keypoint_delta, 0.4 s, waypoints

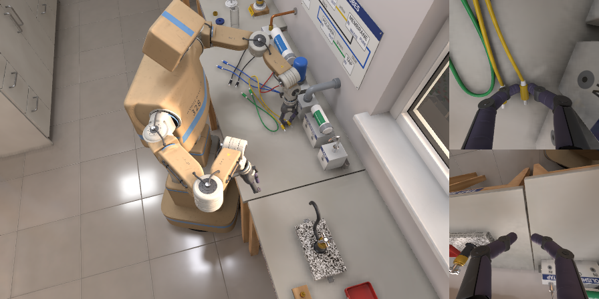R 67 1200 557, 38 92 -5, -7 9 99, 23, tips 0 -20 146, 0 20 147. L 249 1312 966, 4 100 -6, 90 -1 44, 10, tips 0 13 146, 0 -14 146. Base. Camera 1328, -5 85 52, 100 6 0

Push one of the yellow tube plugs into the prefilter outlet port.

R500500500501499495500500504i500500500 L499505500488500495507500504t500466477i500547464 B500500500
